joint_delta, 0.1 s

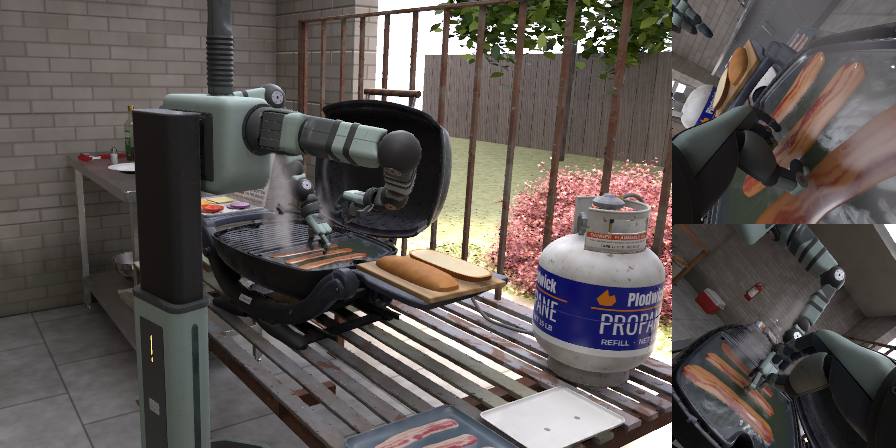R joints 79 83 71 124 14 -36 -128, 334 -160 383, 5 57 -82, 8 81 58, 12, tips 12 27 104, 20 51 105, 5 52 105, -8 33 55. L joints 106 -6 12 98 -27 -5 -85, 394 -11 238, 1 0 -100, 12 99 0, 31, tips 13 -9 91, 13 -70 91, 6 -36 63, -9 -34 55. Torso joints 821. Base. Camera -898 -1306 772, 71 67 -24, 69 -72 2

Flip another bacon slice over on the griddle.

R500500500501500500500501t500500500i500500500m500499500r500500500 L490499498494500504497501t500500500i500500500m500500500r500501500 B500500500
